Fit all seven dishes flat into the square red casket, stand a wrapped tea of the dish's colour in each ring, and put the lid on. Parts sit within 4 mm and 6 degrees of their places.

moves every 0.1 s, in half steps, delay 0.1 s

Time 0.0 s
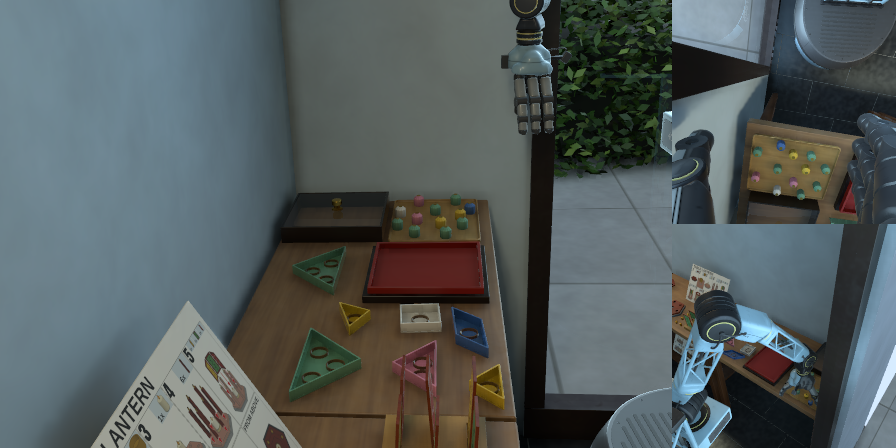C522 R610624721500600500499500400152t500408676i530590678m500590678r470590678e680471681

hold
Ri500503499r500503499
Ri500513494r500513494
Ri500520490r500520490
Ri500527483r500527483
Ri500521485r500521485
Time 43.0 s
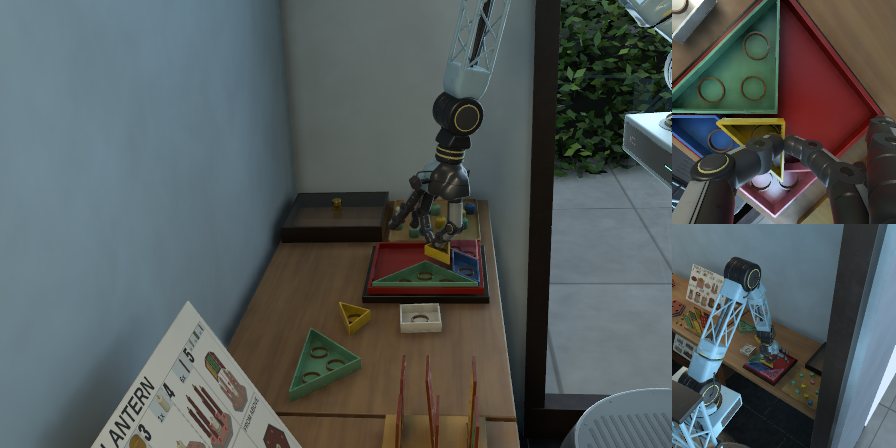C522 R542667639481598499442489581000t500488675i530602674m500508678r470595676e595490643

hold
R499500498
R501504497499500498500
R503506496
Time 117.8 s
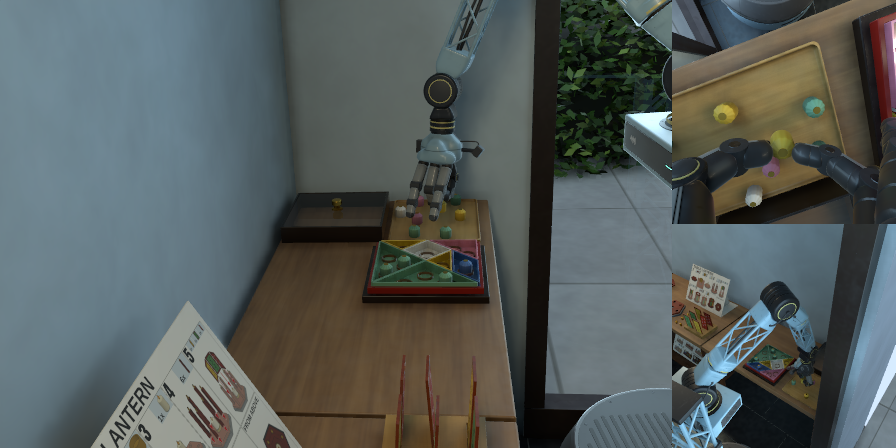C522 R552668695495600493448491415018t500477658i530608670m500518660r470606670e609497690

R484496386499504498500i500500499
R481500370500504500500
R479500366500504500500i500497502
R481500365500504500500
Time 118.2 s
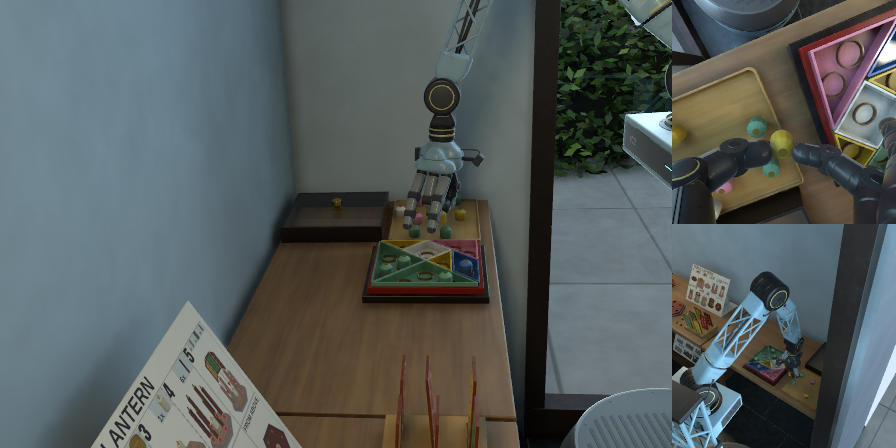C522 R549667670495600493446492417018t500477658i530608669m500518660r470606671e601494674

R481500365500504500500
R482500367498504501500
R484500375498504501500
R486502400500504500500
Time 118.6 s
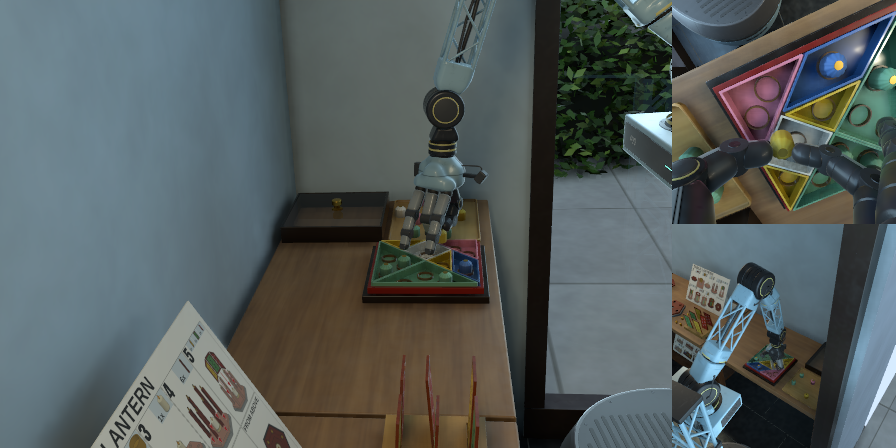C522 R546667646495600493443491418018t500477658i530606671m500518660r470605671e596493659

R489506425
R494510459
R498512486498500501500
R500508500
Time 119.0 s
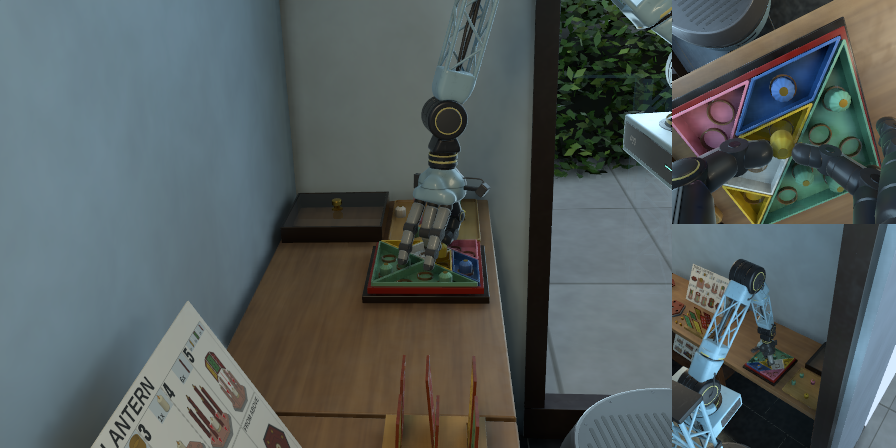C522 R544669632495600493442492419018t500477658i530606671m500518660r470605671e592494646

R500504500
hold
hold
R500504500
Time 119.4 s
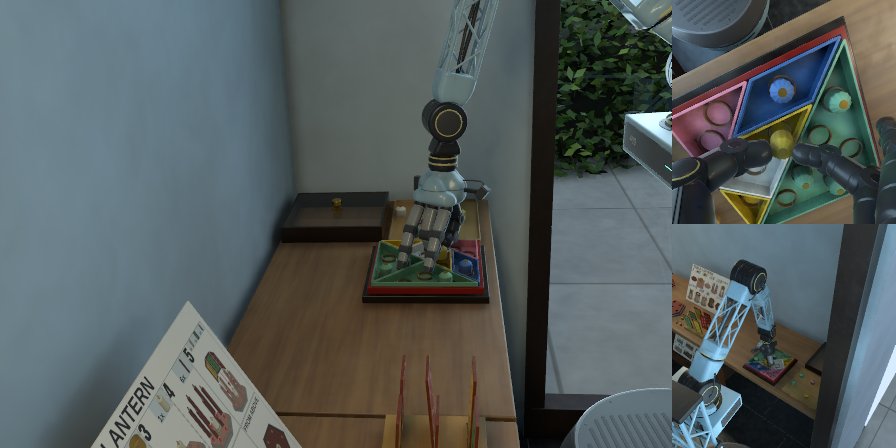C522 R544670632495600493442491419018t500477658i530606671m500518660r470605671e591494647

R502510499
R502520499
R500526500
R500522500i500499500m500494497
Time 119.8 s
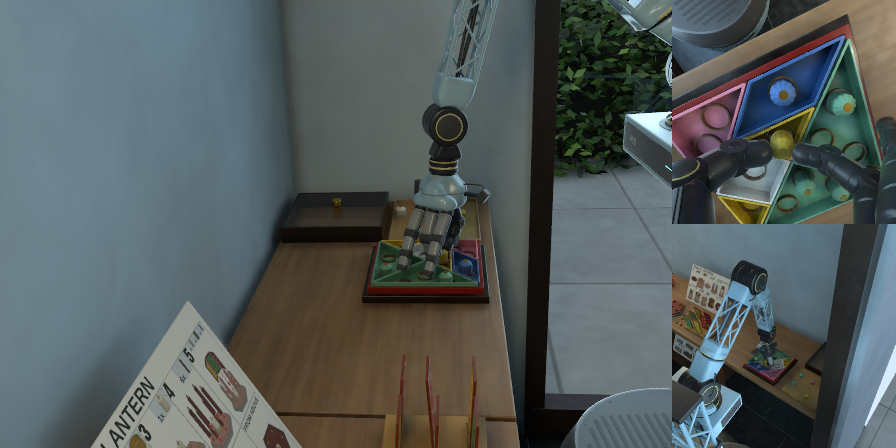C522 R544673632495600493442491419018t500477658i530606671m500518660r470605671e590496647

R500516500
hold
hold
hold
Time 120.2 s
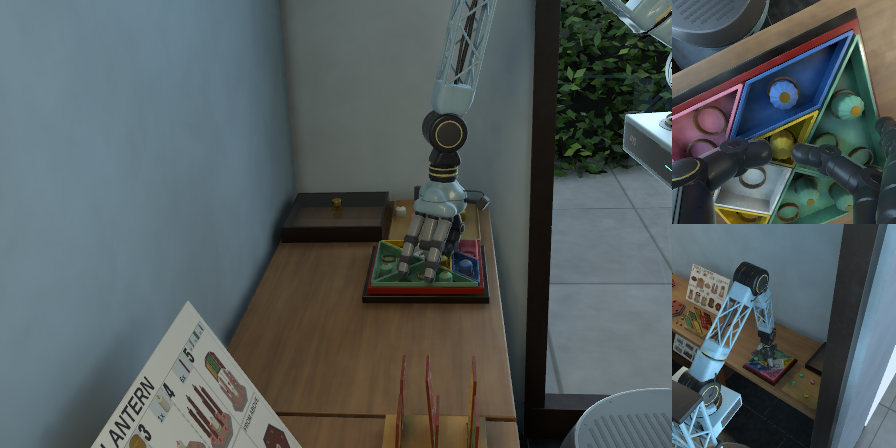C522 R544675632495600493442491419018t500477658i530605671m500518660r470605671e587498647

hold
Rt500501500m500497499
R500498500t500500499m500499500
Rt500499500m500501500
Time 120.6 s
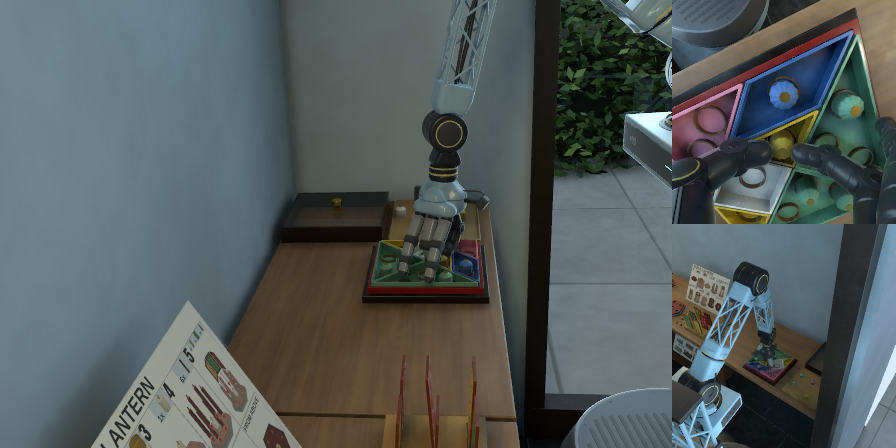C522 R544675632495600493442491419018t500476658i530605671m500518660r470605671e587498647

R500496500
R500488500t500498500i500501499m500502500r500501499
R501478502t500499500i500510494m500503500r500510494
R504474509500502500500t500496500i500513491m500506500r500514491
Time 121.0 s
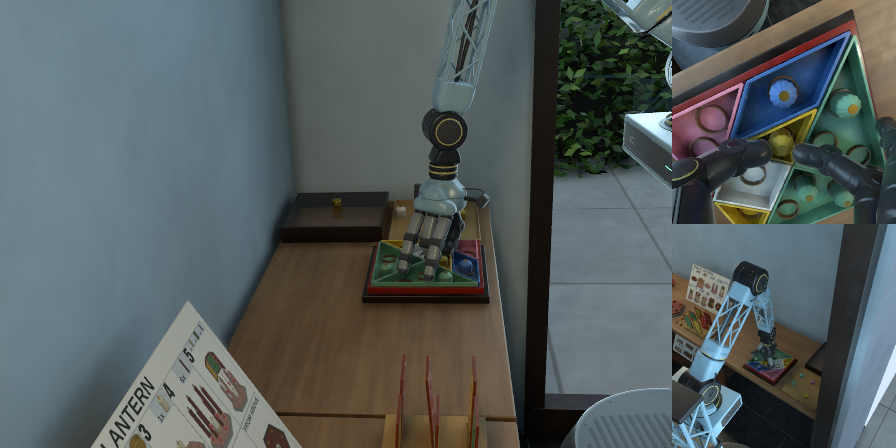C522 R544674632495600493442491419021t500475658i530606670m500519660r470606670e588498647

R509478524500504500500t500494500i500513491m500507500r500514490
R515486555500508500500t500496500i500510492r500508493
R524494584499512498500r500505495
R533500608499518498500i500504497r500504496
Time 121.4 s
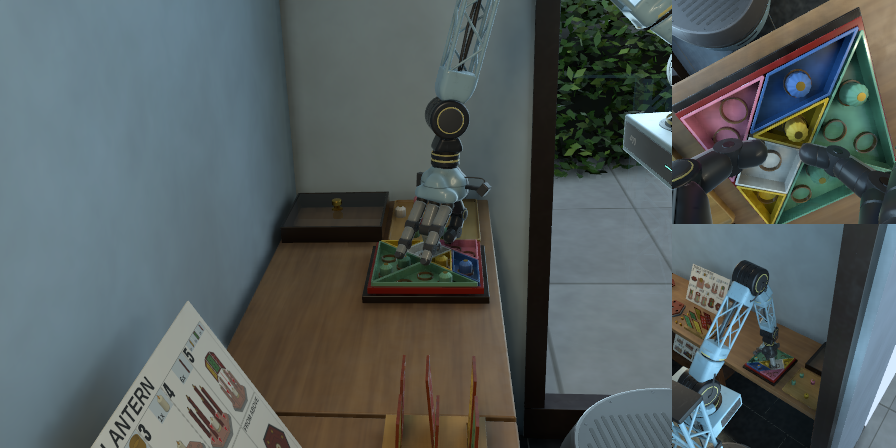C522 R546670640494600493439491421032t500471658i530622660m500526661r470621661e592494650

R536502620500520500500r500503497
R537500626502520499500i500501499r500503497
R537500626502520499500
R537500626500520500500r500503497
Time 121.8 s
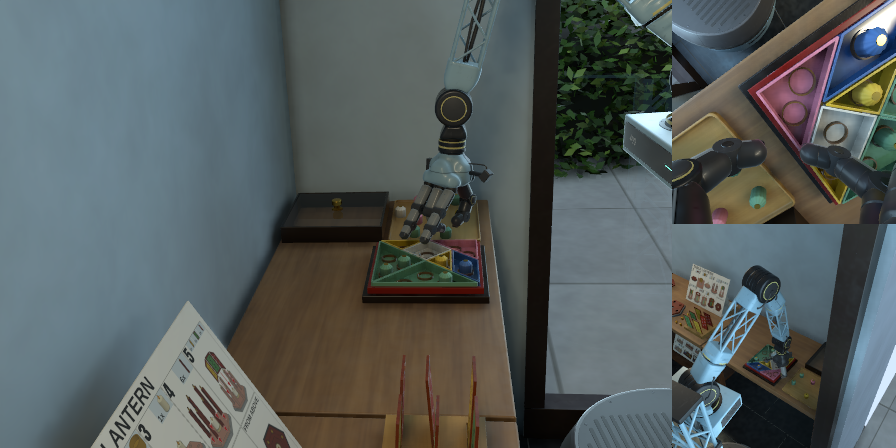C522 R553670664494600494429492431033t500470658i530624657m500527661r470618663e598493666

R539500625500520500500r500503497e538502573
R538500628500522500500r500503497
R536504624502520499500r500504496
R535514618502518499500r500506495
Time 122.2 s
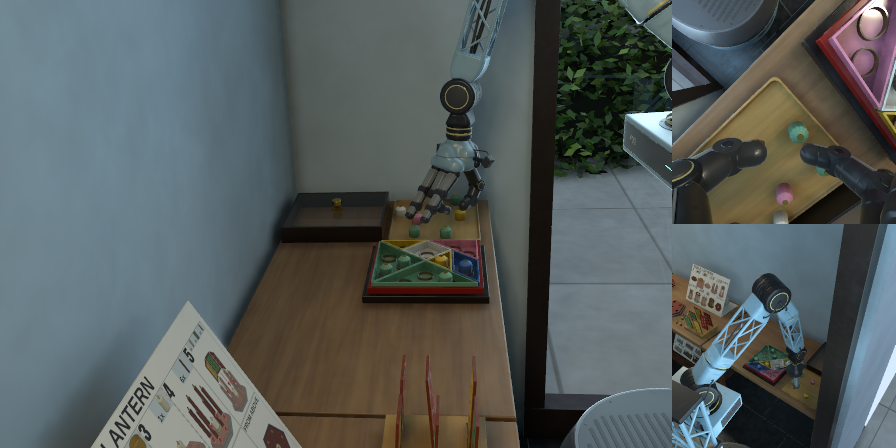C522 R561670694493600495418491443033t500470658i530625657m500527661r470615665e609494686

R533524604500516500500r500506495
R522524576500514500500
R514518549r500505496
R506508522502504499500r500505496
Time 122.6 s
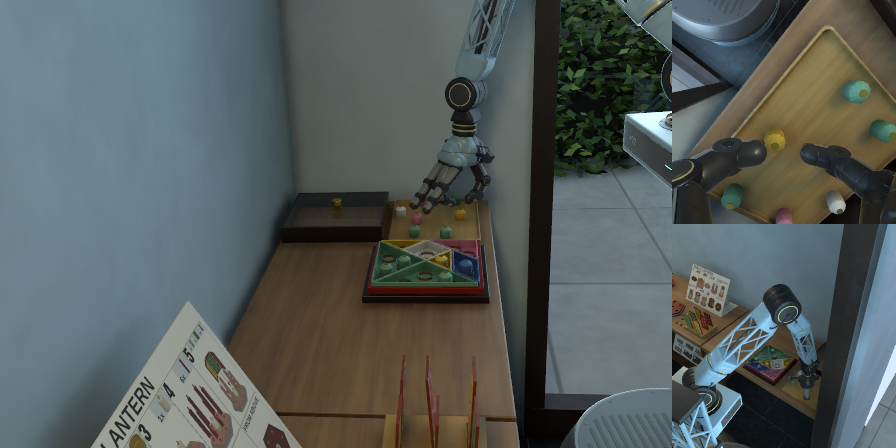C522 R566674710493600495413491451033t500470658i530625657m500527661r470618663e612498696

Rr500505496
Rr500504496
R499500498
Rr500503497
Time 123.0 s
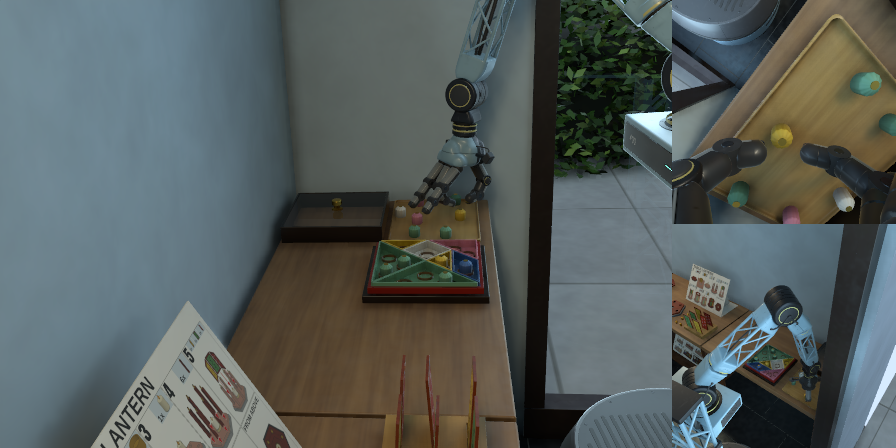C522 R567675712493600496413492452033t500470658i530625657m500527661r470621660e612499697

Rr500503497
R500502500
R500506500501500502500
R499514498r500503497
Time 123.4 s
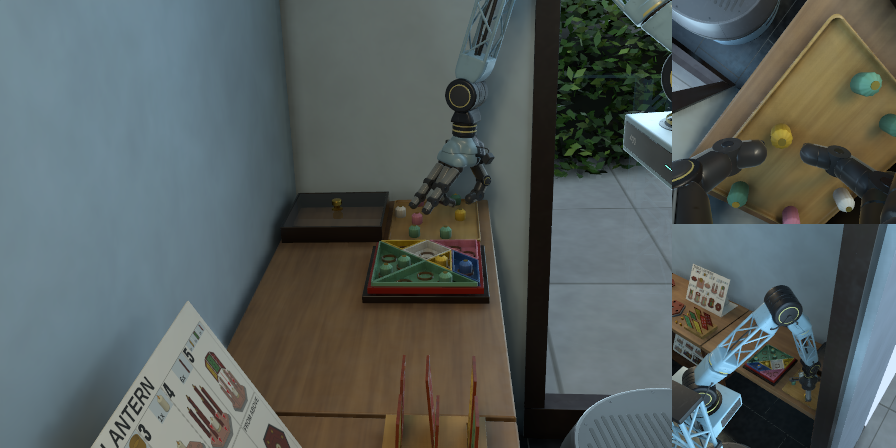C522 R566675712493600496413492452033t500470658i530625657m500527661r470620661e612500697

R499524498
R500526500t500504500m500496500r500505496
R500520500t500505500m500494500
R500510500t500505500
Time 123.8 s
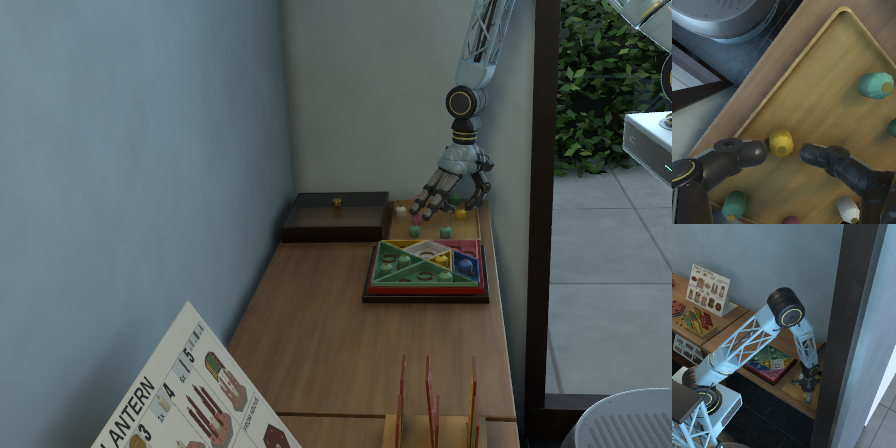C522 R566680711492600496413491452029t500472658i530625657m500525661r470621661e610502699

Rt500504500m500494500
Rt500503500m500494500
Rt500503500m500494500
Rt500499499m500498499
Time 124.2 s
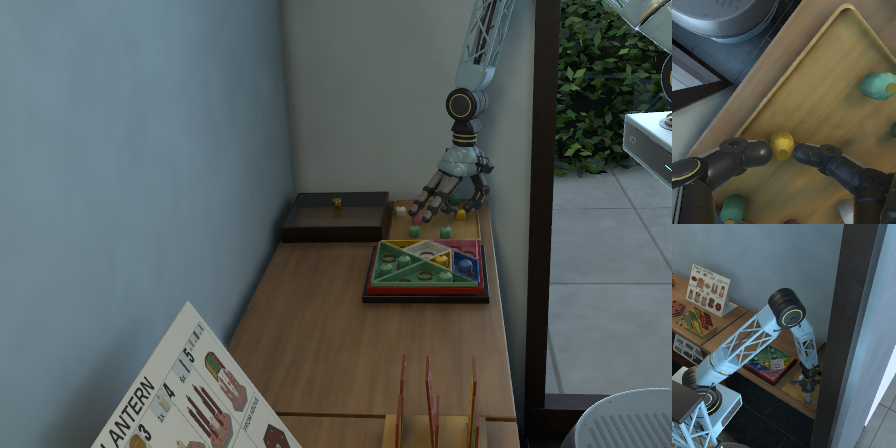C522 R566680711492600496413491452019t500476658i530625657m500518661r470623659e609503699

Rt500501498i500496504m500496497r500499501
Ri500493506r500496503
Rt500503499i500493506m500496498r500494505
Ri500493505r500494504
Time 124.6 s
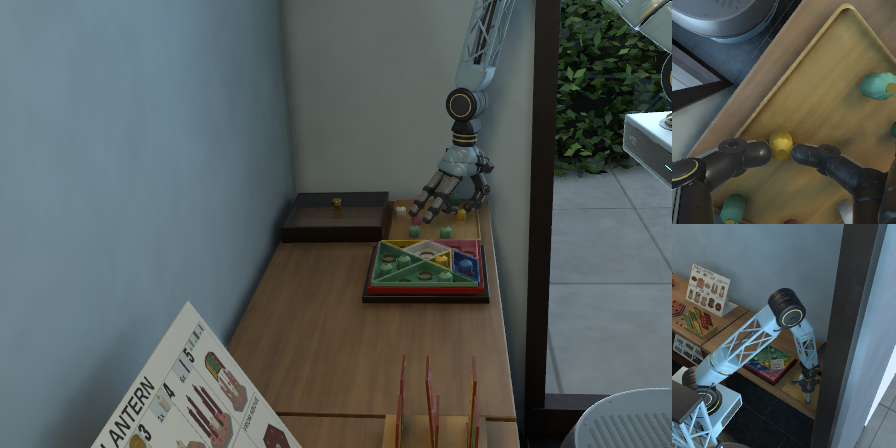C522 R566680711492600496413491452018t500475658i530620661m500517660r470620661e609503699

R500492500i500493505r500493505
R500480500i500493505r500493505
R500460500i500492505r500492505
R499442498
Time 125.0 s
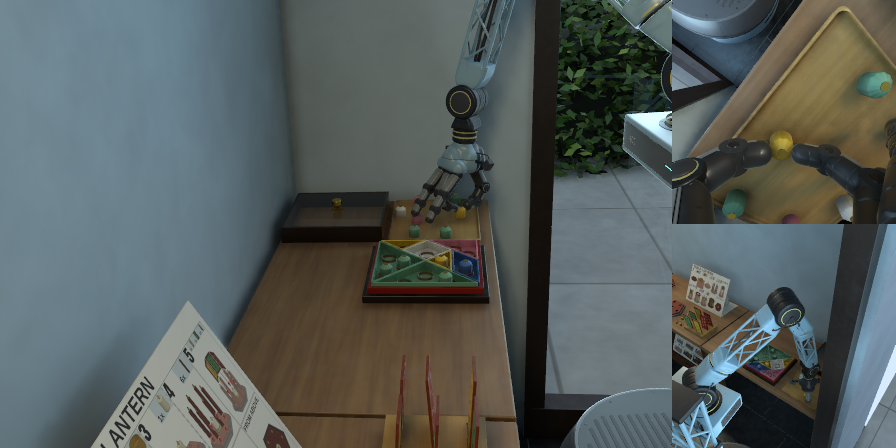C522 R566678711492600496413491452018t500476658i530612667m500517660r470612667e610502698

R490440487500502500500
R477458469500504500500i500498501r500498501
R456480443500506500500
R438494419499510498500
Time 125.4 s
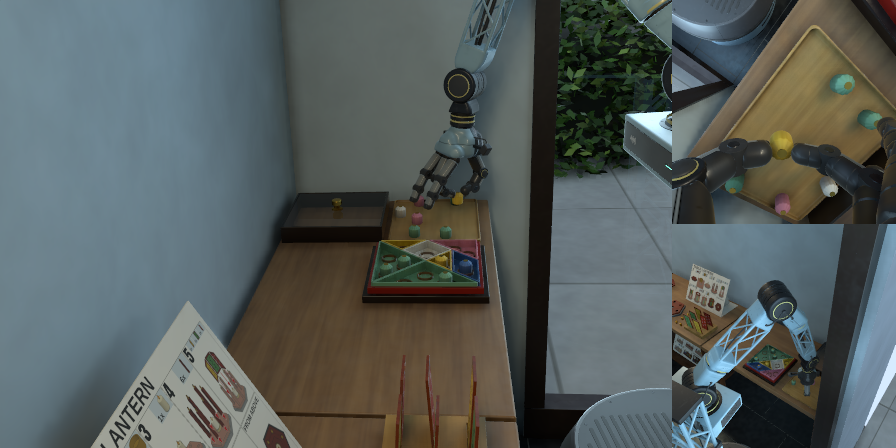C522 R563668707492600497412491453018t500476658i530606670m500517660r470606670e614494692

R426498402499514498500
R421500398500514500500
R421500398500514500500
R421500398500514500500
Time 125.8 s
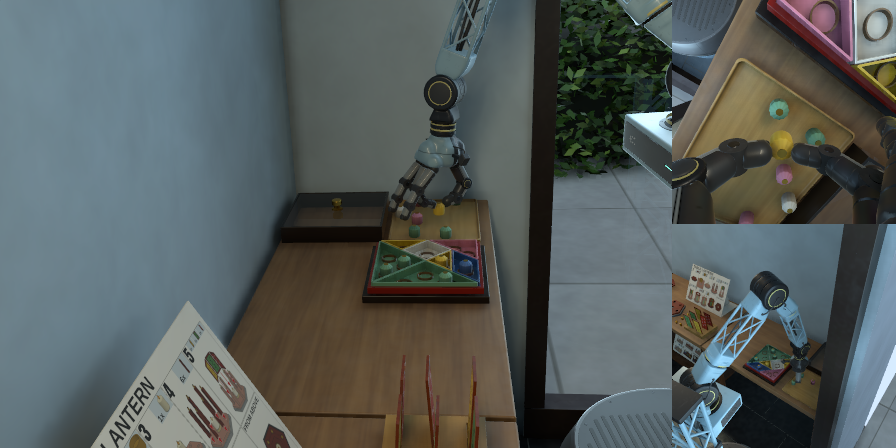C522 R548667687492600497408491462018t500476658i530606670m500517660r470606670e603494678

R419500397501514502500
R421500398501514502500
R427500406500512500500
R444504427500510500500
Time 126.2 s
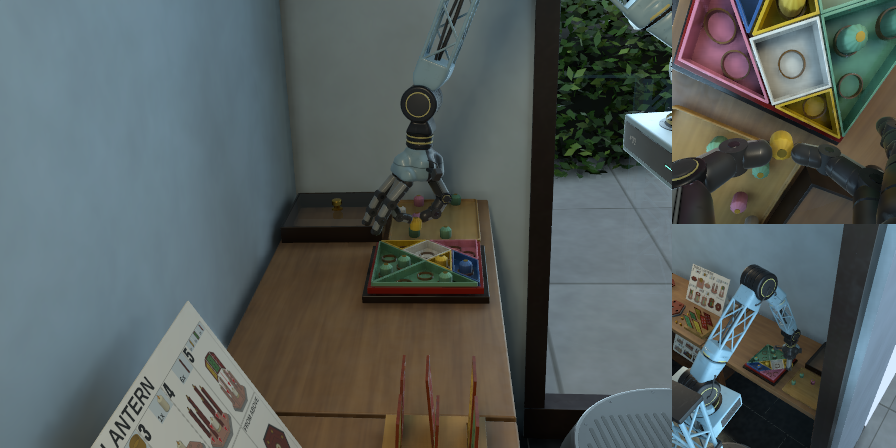C522 R532667666492600498404491472018t500476658i530606670m500517660r470606670e592496660

R462508452
R480512476
R492510493
R499508498
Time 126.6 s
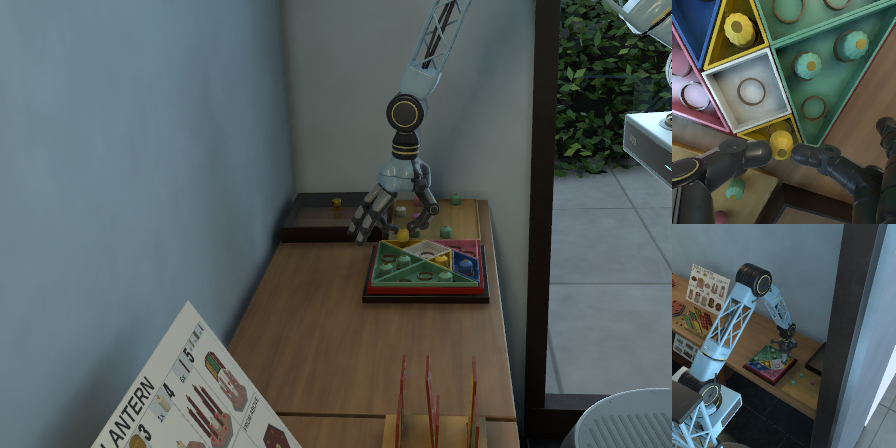C522 R525669657492600498404492475018t500476658i530606670m500517660r470606670e587499650

hold
hold
R501498502500502500500
hold
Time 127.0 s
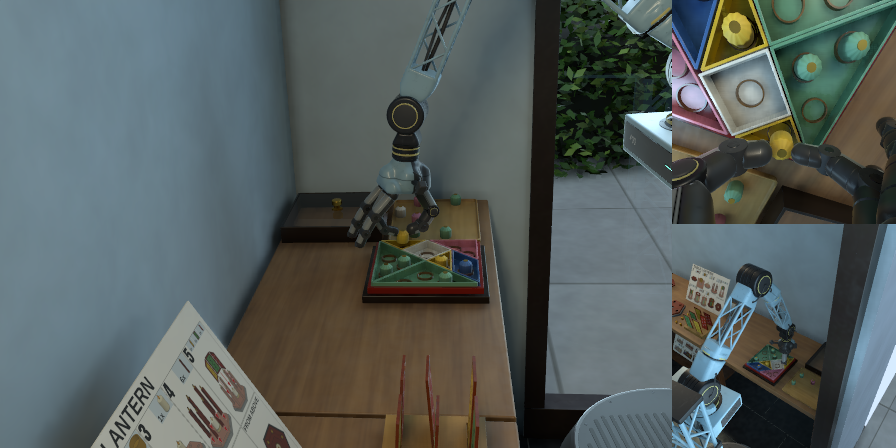C522 R525670657492600498404491475018t500476658i530606670m500517660r470606670e586500650

hold
R500506500
R500512500
R500520500
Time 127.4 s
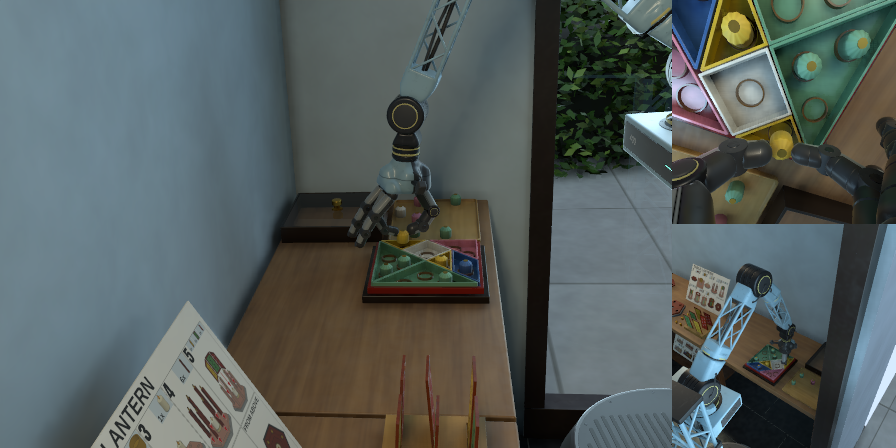C522 R525670657492600498403492476018t500476658i530606670m500517660r470606670e586500650

R500524500
R500522500
R502514499
R502506499
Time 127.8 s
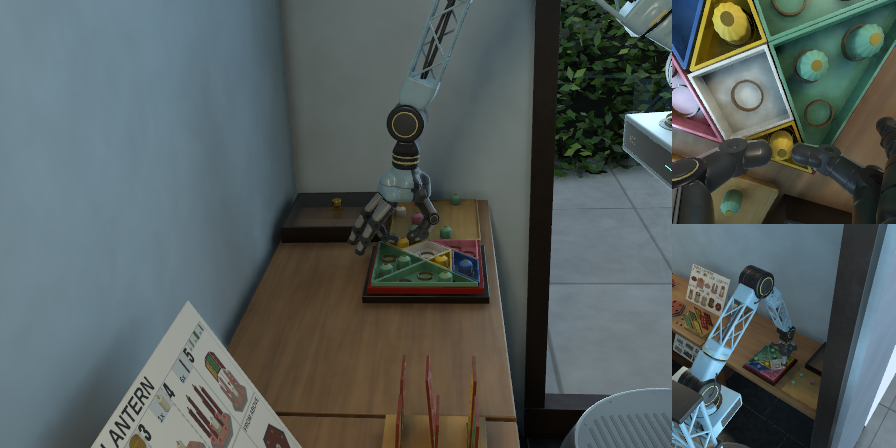C522 R525675657492600498403492476018t500476658i530606670m500517660r470606670e583503651

hold
hold
Rt500502499m500498499
Rt500499500m500499500
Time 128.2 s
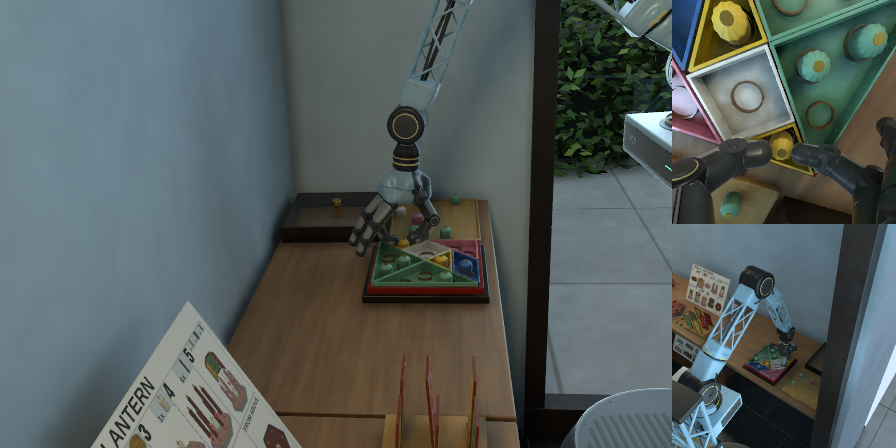C522 R526675657492600498403492476018t500476658i530606670m500517660r470606670e583503651

R500498500m500501500
R500496500
R500486500i500502499m500502500r500502499
R502478504t500496500i500510494m500506500r500510493
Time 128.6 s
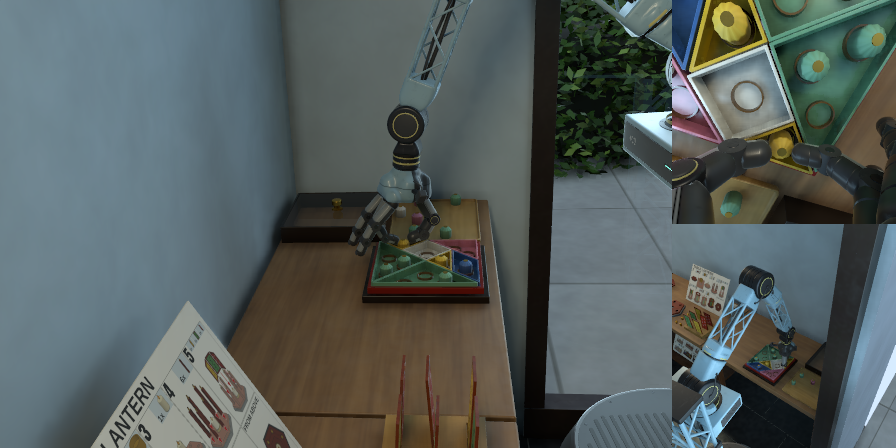C522 R526675657492600498403492476020t500475658i530606670m500518660r470606670e583503651

R504476514t500494500i500513491m500509500r500513491
R507480530500504500500t500495500i500513491m500507500r500512491
R513488560499510503500t500498500i500509493r500508494
R520496590500514504500i500506495r500506495
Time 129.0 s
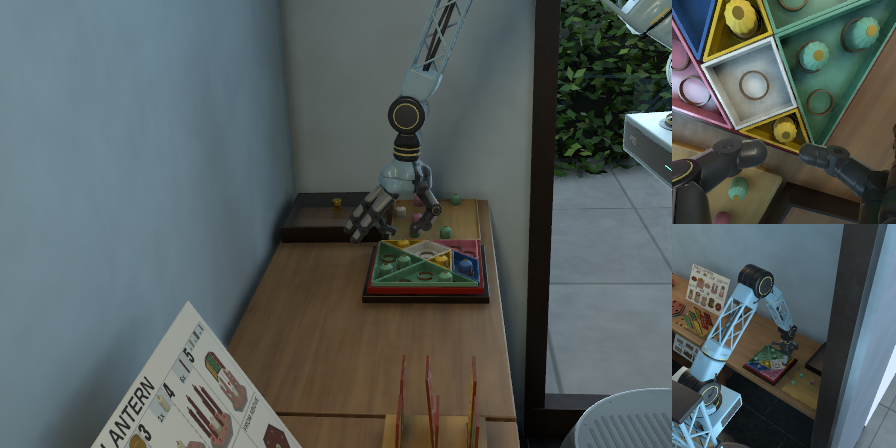C522 R526670661491600498403491477032t500471658i530620661m500526660r470619661e586500652

R526500616498516505500r500504497
R529502628498518505500
R531500633498520505500i500502498e532504582
R531500631500520504500e532506578
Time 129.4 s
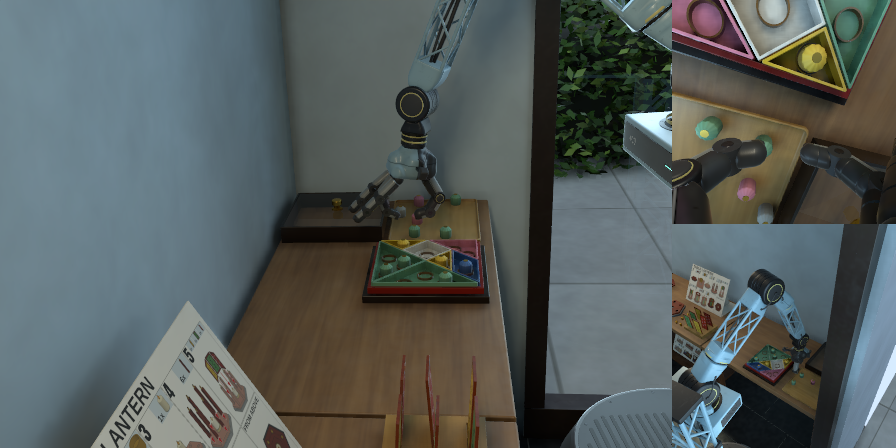C522 R531670685487599499401487489033t500470658i530622659m500527660r470624657e591500667

R531500631501520506500i500503497e536508581
R531500633501520506500
R531502633501520506500
R530504630501520506500
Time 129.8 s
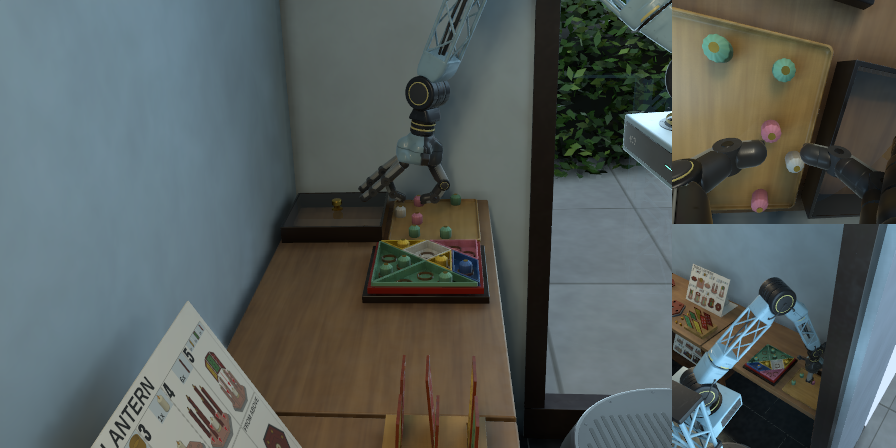C522 R538670716483599501402483505033t500470658i530622659m500527660r470624657e600502688

R528514622501520506500
R526522612501518506500
R518522582502512504500
R513518551501508502500
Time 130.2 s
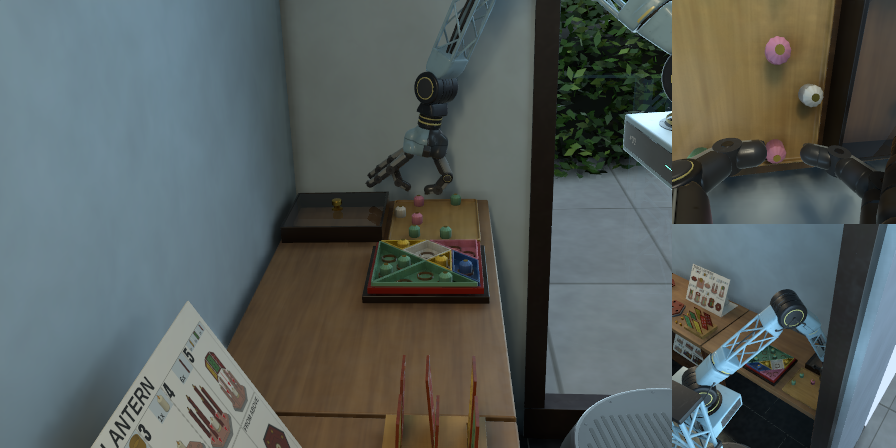C522 R542673737480598503403480517033t500470658i530622659m500527660r470624657e605506699

R504508522
R503504505
hold
hold
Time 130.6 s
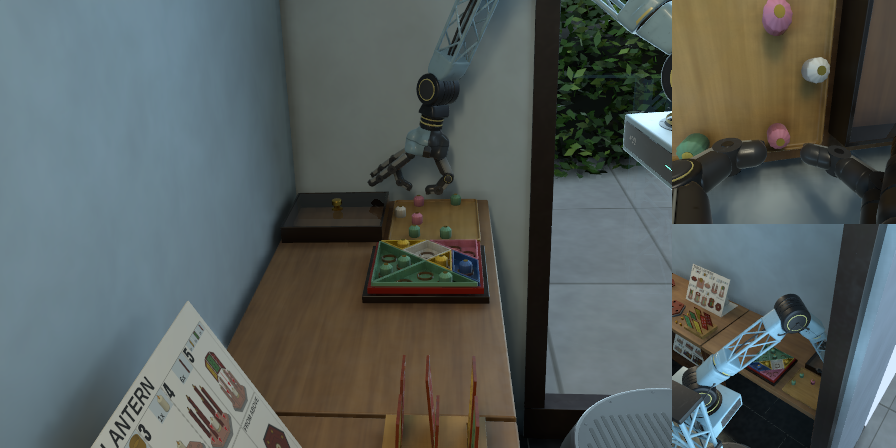C522 R543675742480598503404479519033t500470658i530622659m500527660r470624657e607509704

hold
R500500500
R500502500
R500506500
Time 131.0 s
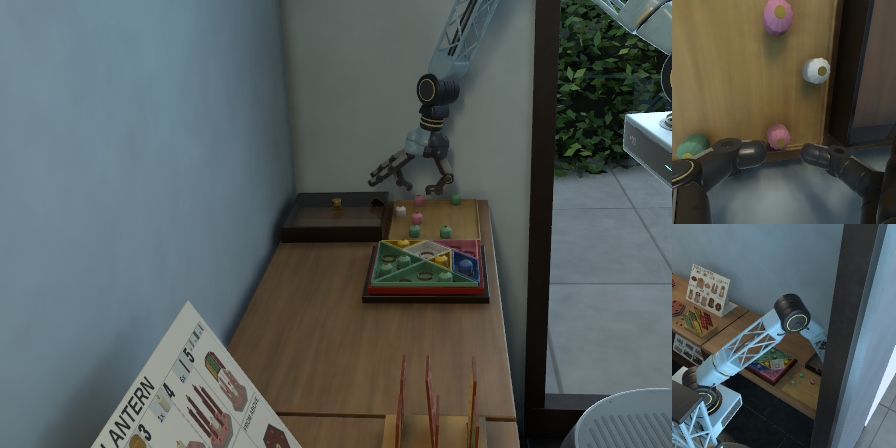C522 R543675742480598504404479519033t500470658i530622659m500527660r470624657e607509704

R500514500
R500520500
R500522500t500504500i500503497m500496500
R500516500503500501500t500505500m500495500
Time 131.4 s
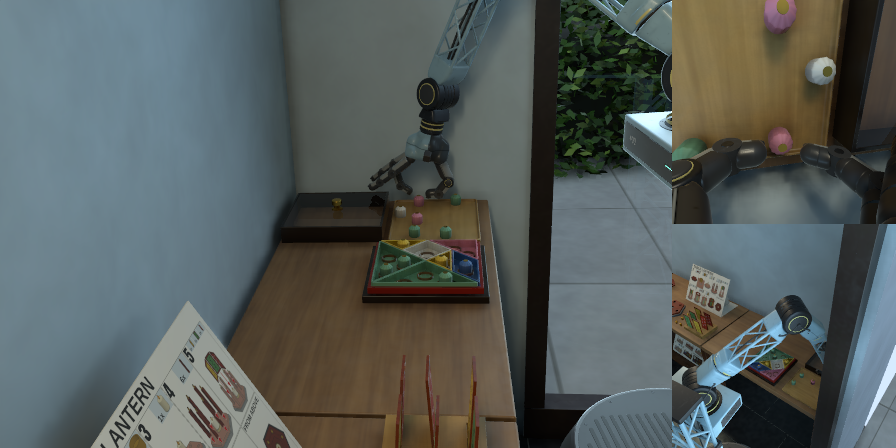C522 R543678742480598504404479519033t500471658i530622659m500527660r470624657e606511705

R500510500t500505500m500495500
Ri500503497m500495500
Rt500503500m500495500
Rt500503500m500495500
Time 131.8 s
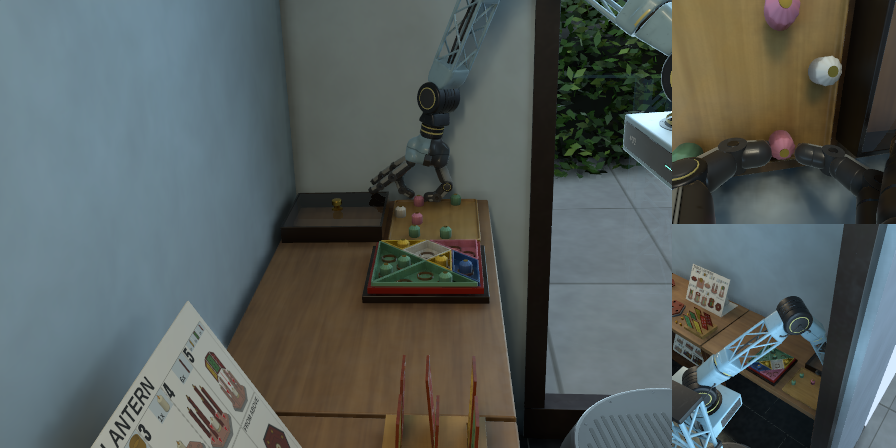C522 R543680742479598505404479518020t500476658i530621660m500520660r470624657e605513705

Rt500504500m500495500
Rt500500499m500498499
Rt500501498i500501499m500495497r500495504
Ri500498502r500493506
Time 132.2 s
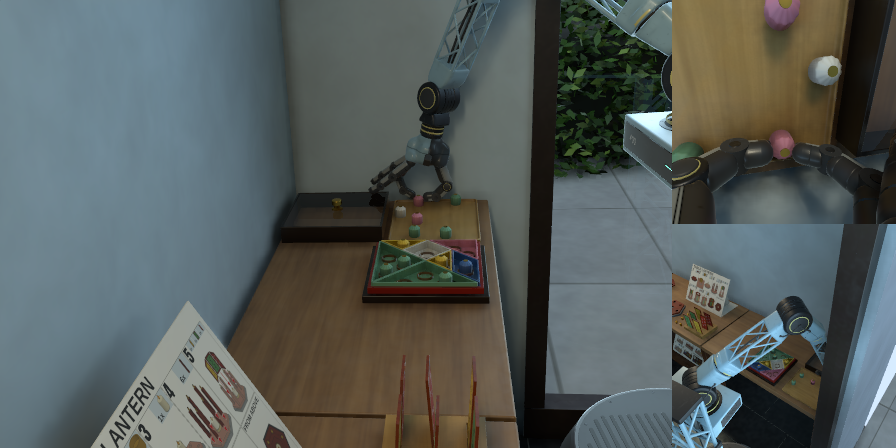C522 R543680742479598505404479518019t500476658i530621661m500518661r470624657e605513705

Rt500503498i500496503m500494497r500492506
R500494500t500503499i500496503m500495498r500492506
R500482500r500492506
R502462490500502500500i500495503r500492505
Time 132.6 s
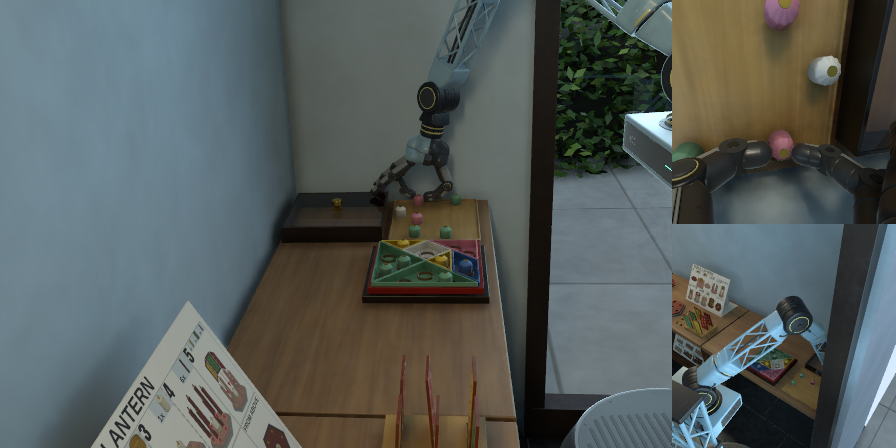C522 R543680742479598505404479518019t500476658i530616664m500518661r470614665e605512705

R502442477500506500500i500495503r500493505
R504440452500514500500i500495504r500495503
R509458421499522498500i500494504
R512480397499528498500i500496502
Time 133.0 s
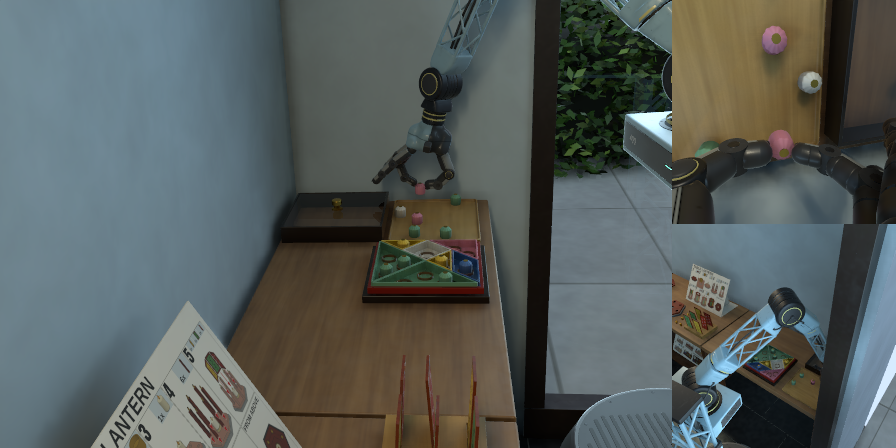C522 R544669735479598506406478525019t500476658i530611668m500518661r470606670e607504698

R513492386499532498500i500501499
R513498386500532500500i500499500
R511500387500532500500e471478410
R512500388499530498500e474482411
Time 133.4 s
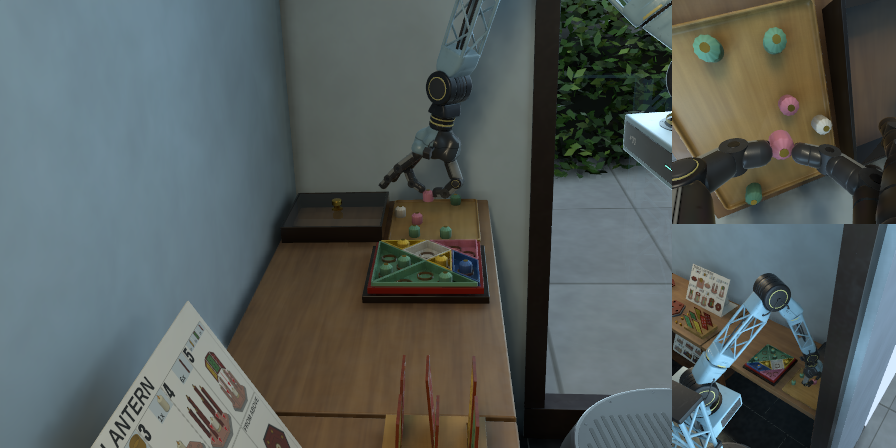C522 R547668709481598510415478548019t500476658i530606670m500518661r470605671e600495675

R513500395499528498500e474484406
R511500400502528499500e473488404
R511500405502528499500e477490403
R511500400500528500500
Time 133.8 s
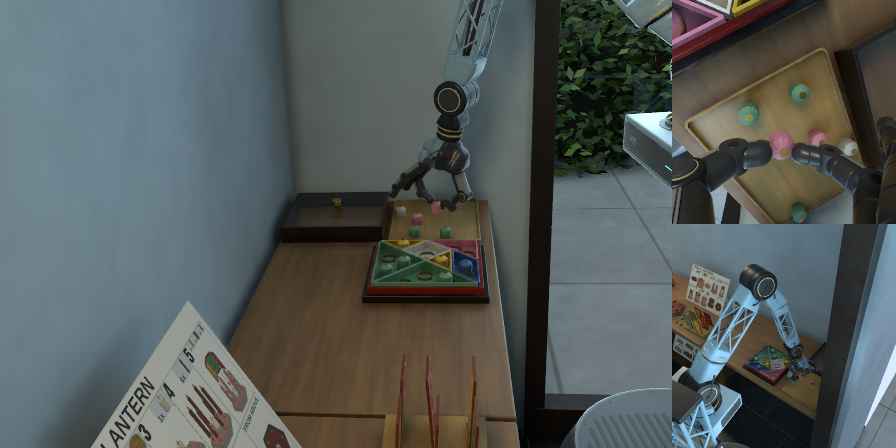C522 R550668690484598514426479564019t500476658i530606671m500518661r470605671e596492658

R511500396499528498500
R510500403499526498500
R510500409499526498500e493498400
R510500407500526500500e497498404
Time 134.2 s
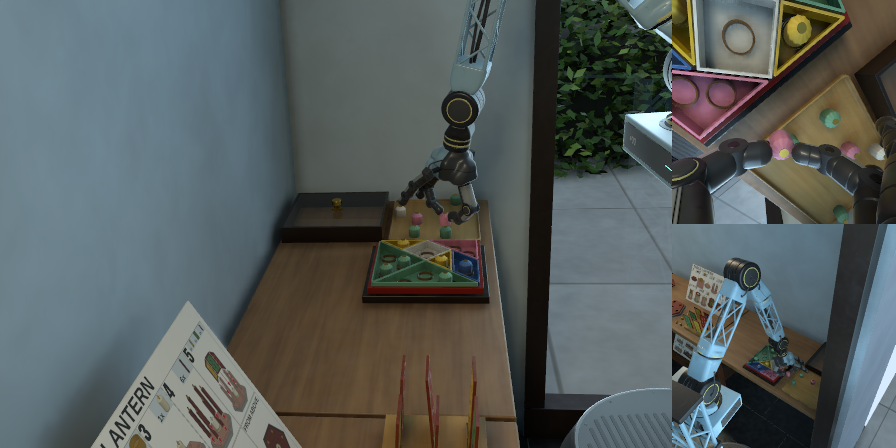C522 R552668672487598516438479576019t500476658i530606671m500518661r470605671e594491641

R510502413502524499500e500502410
R508506428502520499500e498506421
R503510450500514500500e495510447
R502512475e490510474
